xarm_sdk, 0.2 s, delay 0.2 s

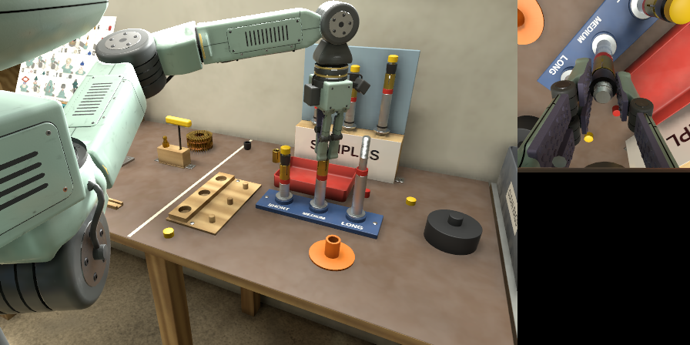R 754 -140 924, 0 1 -100, 72 70 1, 22. Base. Camera 66 -329 1236, 79 39 -47, 44 -90 -1
arm.set_servo_cartesian([753.7, -139.9, 923.8, 179.6, -0.3, 134.4])
arm.set_gripper_position(154)
base.move(0.0, 0.0, 0.0)

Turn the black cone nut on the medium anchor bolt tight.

arm.set_servo_cartesian([754.0, -140.6, 920.7, 180.0, -0.5, 81.7])
arm.set_gripper_position(0)
base.move(-0.1, 0.0, 0.0)
